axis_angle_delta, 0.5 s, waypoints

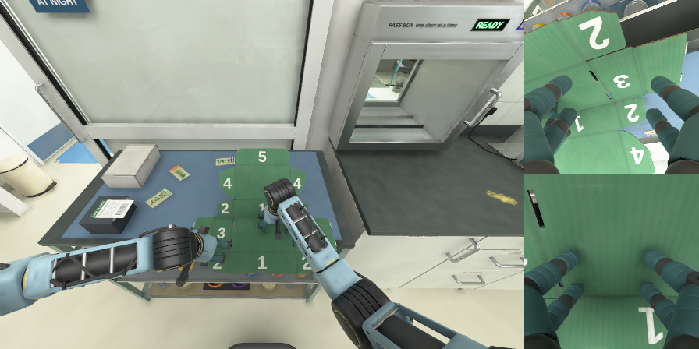R 493 -48 906, 13 0 -99, 0 100 0, 59, tips 19 -38 131, 19 38 131, -19 38 131, -19 -38 131. L 390 148 975, 45 -10 -89, 35 93 7, 73, tips 18 44 131, 19 -45 131, -19 -45 131, -19 45 131. Base. Head 0 45. Camera 129 -1 1528, 71 0 -71, 0 -100 0

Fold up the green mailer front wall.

right position: -0.2 0.0 -1.4; rotation: -0.99 -0.15 0.02 2.7; gripper: 7.5; thumb: 0.0 0.0 0.0; index: 0.0 1.5 0.2; middle: 0.0 0.1 0.0; ring: 0.0 0.0 0.0
left position: -5.0 -6.0 -2.0; rotation: 0.62 -0.31 -0.72 55.6; gripper: 7.5; thumb: 0.0 0.1 0.0; middle: 0.0 -0.1 0.0; ring: 0.0 0.1 0.0
base: -0.1 0.0 0.0
head: 0.0 -0.1
